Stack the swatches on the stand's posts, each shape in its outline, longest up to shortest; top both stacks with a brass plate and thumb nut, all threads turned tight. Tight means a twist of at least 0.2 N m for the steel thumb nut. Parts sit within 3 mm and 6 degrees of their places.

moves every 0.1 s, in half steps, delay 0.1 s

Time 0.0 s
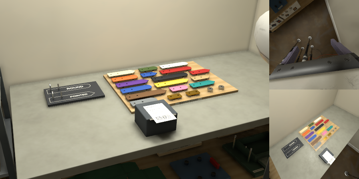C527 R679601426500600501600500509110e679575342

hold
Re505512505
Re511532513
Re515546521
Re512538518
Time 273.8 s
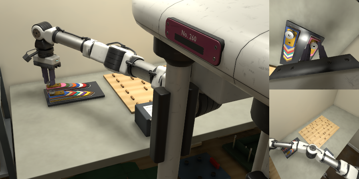C527 R409645539501600500424500565025e486601494

R496502499499600502500
R496502501501600502500
R496504501502600501500
R496504501502600501500
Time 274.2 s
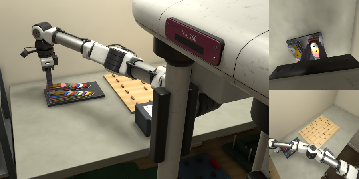C527 R409646538501600500484501599025e485602494

R496504501501600502500
R495504503501600502500
R495504503501602502500
R495502503502602501500
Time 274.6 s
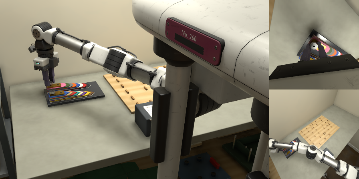C527 R409646538501600500552500585025e485603493

R498504501500600500500
R498504501500600500500
R498504501502600501500
R498504501502600501500
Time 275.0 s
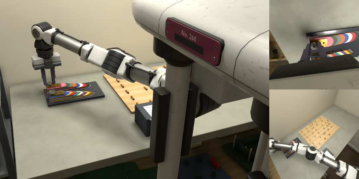C527 R408646538501600500595499530025e484604492

R498502501502600501500
R498502501501600502500
R498502501502600501500
R498504501502600501500
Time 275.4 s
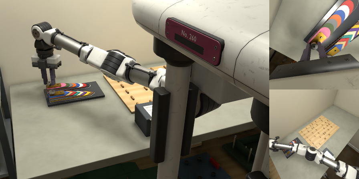C527 R409646538500600500592499461025e483606491

R496502501502602501500
R496504501501602502500
R496504501501600502500
R497502503501590502500
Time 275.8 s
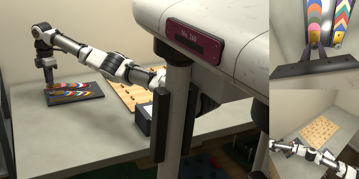C527 R409646538501600500543500410025e482607490

R497502503502578501500
R495502503502550501500
hold
R495502503501504502500
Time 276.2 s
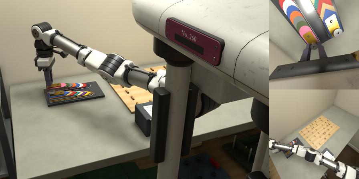C527 R409646538501600499499499400025e481607490

hold
hold
R500502500500500500500
hold
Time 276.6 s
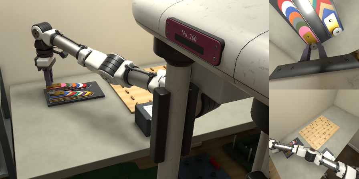C527 R409646538501600499498499400025e482608490

hold
hold
R500500500
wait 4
R500500500500500500510
hold
hold
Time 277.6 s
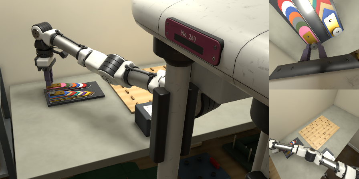C527 R409646538501600500498500400025e482608490

hold
hold
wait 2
R498502501
R498502501499486502500
